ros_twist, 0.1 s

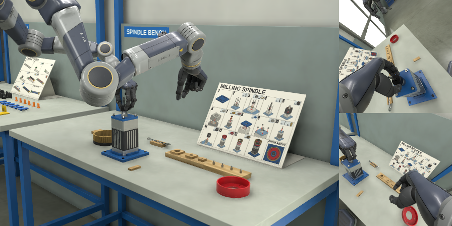R 466 -349 1151, -9 33 -94, 97 26 0, 9, tips 15 30 124, 15 65 126, 6 43 74, -10 40 66, -21 39 60. L 508 0 1054, 1 1 -100, -12 99 1, 24, tips 13 -25 124, 24 -64 125, 6 -64 126, -11 -43 56, -22 -42 51. Base. Camera -478 -1222 1382, 70 68 -22, 70 -71 1

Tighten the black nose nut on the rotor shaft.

right_twist: {linear: {x: 0.000, y: 0.000, z: 0.000}, angular: {x: 0.00, y: 0.00, z: 0.00}}
right_gripper: {position: 0.009}
right_thumb: {thumb_x: 0.000, thumb_y: 0.000, thumb_z: 0.000}
right_index: {index_x: 0.000, index_y: 0.000, index_z: 0.000}
right_middle: {middle_x: 0.000, middle_y: 0.000, middle_z: 0.000}
right_ring: {ring_x: 0.000, ring_y: 0.000, ring_z: 0.000}
right_little: {little_x: 0.000, little_y: 0.000, little_z: 0.000}
left_twist: {linear: {x: -0.004, y: -0.002, z: 0.000}, angular: {x: -0.02, y: 0.02, z: -1.59}}
left_gripper: {position: 0.010}
left_thumb: {thumb_x: 0.000, thumb_y: 0.023, thumb_z: 0.004}
left_index: {index_x: 0.000, index_y: -0.013, index_z: 0.005}
left_middle: {middle_x: 0.002, middle_y: -0.010, middle_z: 0.010}
left_ring: {ring_x: 0.000, ring_y: 0.000, ring_z: 0.000}
left_little: {little_x: 0.000, little_y: 0.000, little_z: 0.000}
cmd_vel: {linear: {x: 0.000, y: 0.000}, angular: {z: 0.00}}
